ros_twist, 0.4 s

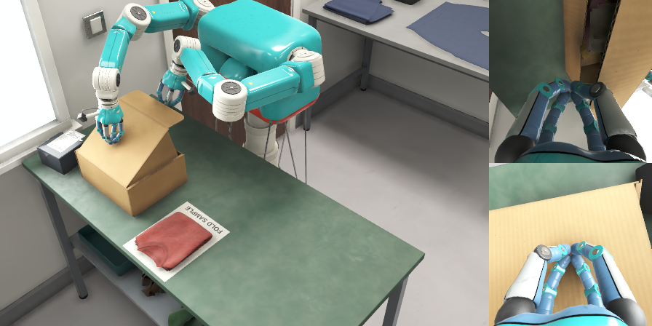R 598 -58 186, 13 1 -99, -76 -64 -11, 4, tips 0 -9 123, 9 0 124, 0 9 123, -9 0 123. L 378 -58 220, 38 -18 -91, 65 75 12, 5, tips 0 9 124, 9 0 124, 0 -9 123, -9 0 124. Base. Camera 1192 1290 1257, -50 -58 -64, -74 67 -3

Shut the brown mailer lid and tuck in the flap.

right_twist: {linear: {x: 0.000, y: -0.001, z: -0.001}, angular: {x: 0.00, y: 0.00, z: 0.00}}
right_gripper: {position: 0.004}
right_thumb: {thumb_x: 0.000, thumb_y: 0.000, thumb_z: 0.000}
right_index: {index_x: 0.000, index_y: 0.000, index_z: 0.000}
right_middle: {middle_x: 0.000, middle_y: 0.000, middle_z: 0.000}
right_ring: {ring_x: 0.000, ring_y: 0.000, ring_z: 0.000}
left_twist: {linear: {x: 0.002, y: 0.000, z: -0.007}, angular: {x: 0.00, y: 0.08, z: 0.00}}
left_gripper: {position: 0.003}
left_thumb: {thumb_x: 0.000, thumb_y: 0.000, thumb_z: 0.000}
left_index: {index_x: 0.000, index_y: 0.000, index_z: 0.000}
left_middle: {middle_x: 0.000, middle_y: 0.000, middle_z: 0.000}
left_ring: {ring_x: 0.000, ring_y: 0.000, ring_z: 0.000}
cmd_vel: {linear: {x: 0.000, y: 0.000}, angular: {z: 0.000}}
